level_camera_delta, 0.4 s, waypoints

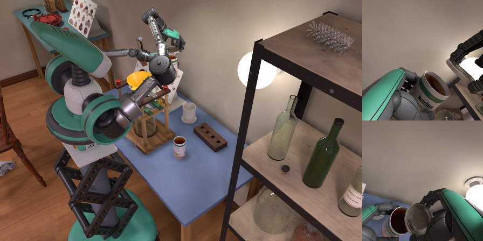R -39 769 1417, 2 100 -3, 95 -1 31, 64, tips 16 8 124, 23 88 125, 6 87 125, -10 43 56, -22 42 51. L -49 871 1431, 59 21 -78, -79 0 -61, 58, tips 16 -14 124, 20 -87 127, 4 -87 126, -13 -86 121, -28 -86 110. Base. Camera 2045, 0 66 75, 100 -1 0

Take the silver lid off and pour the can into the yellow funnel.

R537448443500500500485t500513499i499492500m500494499r500499500l501500500 L499477499502506500485t501472494i500506500m501516498r501504500l500500500
